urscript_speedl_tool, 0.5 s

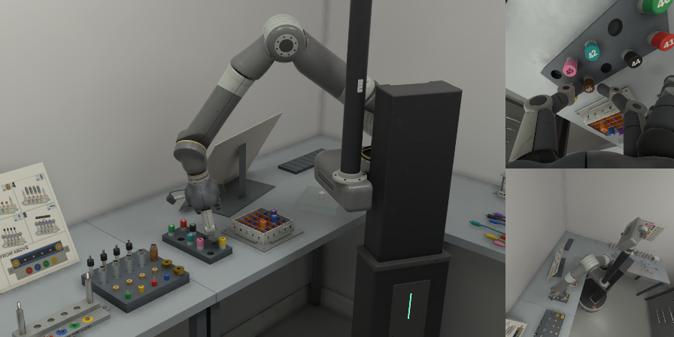R -111 920 1798, 19 98 8, -13 -6 99, 27, tips 0 -26 176, 30 124 157, 0 24 178, -30 124 157. Camera 976, 0 37 93, 100 -1 0

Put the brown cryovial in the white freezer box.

speedl(in_tool([0.000, 0.000, 0.001, 0.00, 0.00, 0.00]), a=5)
rq_move(234)
set_thumb([0.000, 0.014, 0.000])
set_index([0.000, 0.000, 0.000])
set_middle([0.000, -0.017, 0.000])
set_ring([0.000, 0.000, 0.000])
